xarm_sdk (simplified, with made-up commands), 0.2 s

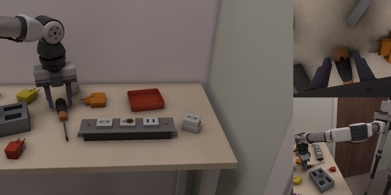R 792 167 24, 0 0 -100, 61 -79 0, 45. Base. Camera 208 -280 474, 81 24 -53, 30 -95 2
arm.set_servo_cartesian([792.4, 167.4, 24.0, -179.9, -0.3, 37.5])
arm.set_gripper_position(345)
base.move(0.0, 0.0, 0.0)

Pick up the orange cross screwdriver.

arm.set_servo_cartesian([792.5, 166.7, 19.0, -180.0, -0.3, 37.5])
base.move(-0.2, 0.0, 0.0)
